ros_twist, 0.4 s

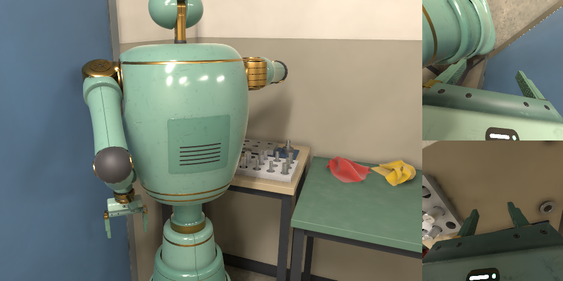R 385 -218 938, -1 -1 -100, 70 72 -1, 64. L 33 205 775, 0 0 -100, 0 100 0, 110. Base. Camera -1053 256 1448, 90 -29 -31, -31 -95 0

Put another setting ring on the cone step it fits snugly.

right_twist: {linear: {x: 0.033, y: 0.223, z: -0.070}, angular: {x: 0.01, y: -0.01, z: 0.10}}
right_gripper: {position: 0.064}
left_twist: {linear: {x: 0.000, y: 0.000, z: 0.000}, angular: {x: 0.00, y: 0.00, z: 0.00}}
left_gripper: {position: 0.110}
cmd_vel: {linear: {x: 0.000, y: 0.000}, angular: {z: 0.000}}
